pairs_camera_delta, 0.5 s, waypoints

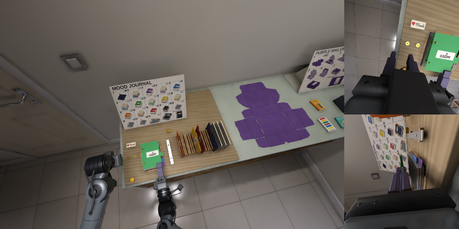R -70 279 781, -22 -84 51, 8 50 86, 0. L -279 233 717, -5 23 97, 98 -19 10, 30. Base. Head 0 62. Camera 1689, 0 -47 -88

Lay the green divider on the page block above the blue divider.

R: position x=+0 y=+7 z=+13 grip=-1 | L: position x=+0 y=+0 z=+0 | base forward=+0 left=+0 turn_left=+0.0 | head pan=+0.5 tilt=+0.0
